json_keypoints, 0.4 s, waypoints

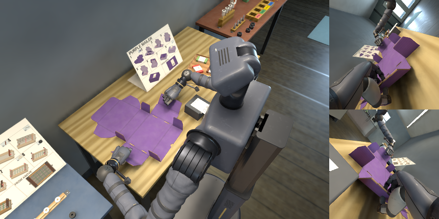R 448 -246 49, 26 35 -90, 0 93 36, 9, tips 17 25 107, 19 53 107, 6 43 74, -10 40 66, -21 39 59. L 448 169 49, 25 -35 -90, 0 93 -36, 9, tips 16 -24 106, 19 -53 108, 6 -43 74, -10 -40 66, -22 -39 60. Base. Camera -32 545 1161, 34 -53 -78, -85 -53 0
{"right": {"points": [416.3, -288.0, 157.4, 447.6, -259.7, 44.2, 447.6, -233.0, 54.4], "thumb": [16.9, 24.8, 106.5], "index": [19.0, 53.4, 107.5], "middle": [6.4, 43.4, 74.1], "ring": [-10.2, 40.2, 65.9], "little": [-21.3, 38.7, 59.1]}, "left": {"points": [417.4, 211.0, 157.5, 447.6, 183.0, 43.8, 447.6, 155.5, 54.4], "thumb": [16.4, -23.6, 106.1], "index": [19.4, -52.9, 108.1], "middle": [6.2, -43.2, 74.3], "ring": [-9.8, -40.2, 66.1], "little": [-21.5, -39.1, 60.0]}, "base": [0.0, 0.0, 0.000]}

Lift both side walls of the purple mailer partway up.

{"right": {"points": [416.4, -288.9, 156.6, 448.0, -260.2, 44.0, 448.0, -241.3, 50.6], "thumb": [19.3, 46.6, 97.8], "index": [22.9, 36.7, 96.4], "middle": [6.4, 43.5, 69.1], "ring": [-10.2, 40.2, 60.9], "little": [-20.3, 39.6, 55.5]}, "left": {"points": [416.8, 211.7, 156.8, 447.2, 183.2, 43.8, 447.2, 164.3, 50.4], "thumb": [18.9, -44.0, 99.2], "index": [22.4, -38.7, 97.2], "middle": [6.3, -43.3, 70.1], "ring": [-9.8, -40.2, 62.0], "little": [-20.5, -39.7, 56.0]}, "base": [0.0, 0.0, -0.001]}
